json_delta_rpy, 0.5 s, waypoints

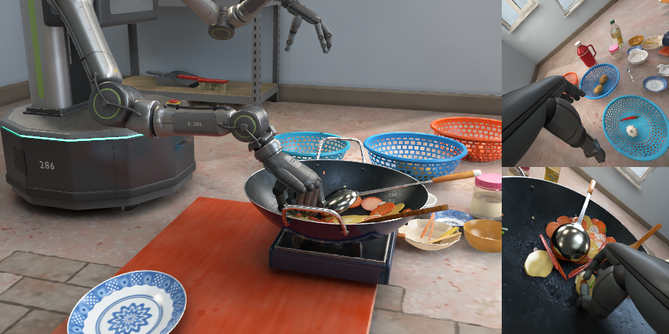R 731 -365 134, 0 4 -100, 99 -11 0, 2, tips 21 40 128, 22 67 130, 8 53 76, -12 50 68, -26 49 62. L 566 451 421, 0 0 -100, -100 0 0, 114, tips 18 13 147, 25 -124 148, 5 -125 149, -15 -125 145, -33 -123 122. Camera 975 -1531 652, -28 91 -32, 96 30 0

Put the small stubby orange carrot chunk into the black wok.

{"right": {"position": {"x": -0.3, "y": 0.1, "z": 47.9}, "grip": 0.15, "thumb": {"thumb_x": -1.1, "thumb_y": -10.7, "thumb_z": 0.9}, "index": {"index_x": -2.2, "index_y": 13.6, "index_z": -1.1}, "middle": {"middle_x": 0.0, "middle_y": -1.3, "middle_z": 9.8}, "ring": {"ring_x": 0.0, "ring_y": -1.0, "ring_z": 5.0}, "little": {"little_x": 0.9, "little_y": -3.2, "little_z": 4.4}}, "left": {"position": {"x": 0.0, "y": -0.1, "z": 0.0}, "rotation": {"roll": 0.0, "pitch": -0.1, "yaw": 0.0}}}
